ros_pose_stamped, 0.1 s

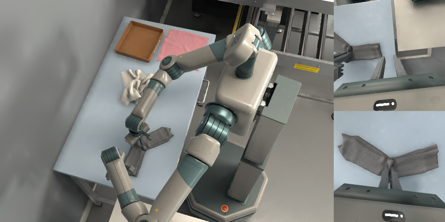R 448 244 867, 0 0 -100, 26 96 0, 7. L 423 461 970, 0 0 -100, -21 98 0, 30. Base. Camera -71 810 2609, 24 -41 -88, -89 -45 -4
right_pose: {position: {x: 0.4477, y: 0.2436, z: 0.8669}, orientation: {x: 0.133, y: 0.991, z: 0.001, w: 0.001}}
right_gripper: {position: 0.0065}
left_pose: {position: {x: 0.4226, y: 0.4613, z: 0.9703}, orientation: {x: -0.105, y: 0.995, z: 0.000, w: 0.001}}
left_gripper: {position: 0.0305}
base: {forward: 0.0000, left: 0.0000, turn_left: 0.000}

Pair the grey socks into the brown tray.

right_pose: {position: {x: 0.4524, y: 0.2360, z: 0.9127}, orientation: {x: 0.133, y: 0.991, z: -0.001, w: 0.001}}
right_gripper: {position: 0.0047}
left_pose: {position: {x: 0.4231, y: 0.4615, z: 0.9700}, orientation: {x: -0.105, y: 0.994, z: 0.000, w: 0.001}}
